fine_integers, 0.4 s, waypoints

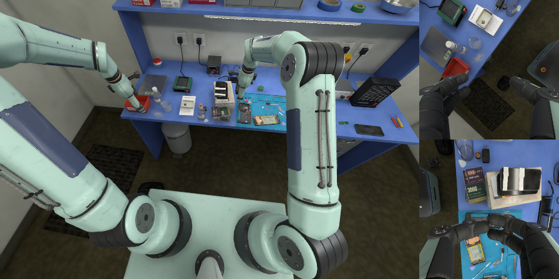R 749 -79 177, 17 8 -98, 98 -5 17, 0, tips 0 -11 158, 15 7 160, -15 8 160. L 559 410 251, 25 -3 -97, -74 -65 -18, 85, tips 0 55 177, 15 -53 178, -15 -53 178. Camera 38 7 829, 52 6 -85, 11 -99 0
74928,-7907,17680,22110,21221,2751,0,0,-1099,15846,1517,750,16043,-1517,756,16039,55905,40998,25136,-27515,12793,-3734,8485,0,5456,17698,1517,-5279,17790,-1517,-5278,17791

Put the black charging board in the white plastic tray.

75674,528,17445,16287,24923,2821,19,0,-850,15692,1517,491,15830,-1517,494,15822,55916,40997,25129,-27517,12795,-3736,8526,0,5439,17697,1517,-5237,17832,-1517,-5237,17832
